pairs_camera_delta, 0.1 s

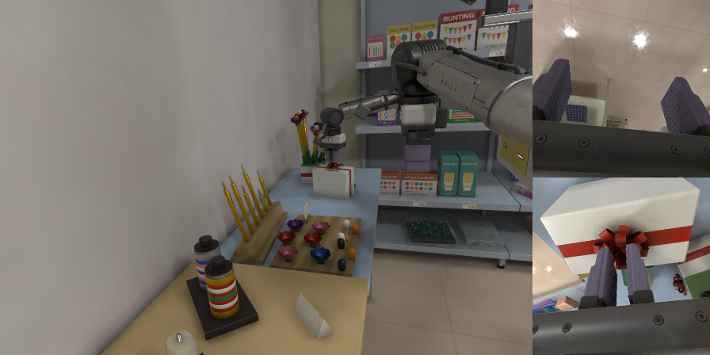R 275 -77 1379, 9 95 31, -82 -10 57, 14. L 284 -38 640, 9 95 30, 33 -32 89, 94. Base. Camera 525, -9 -95 -30

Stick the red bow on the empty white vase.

R: position x=+0 y=+5 z=+2 grip=-3 | L: position x=+0 y=+0 z=+0 | base forward=+0 left=+0 turn_left=+0.0
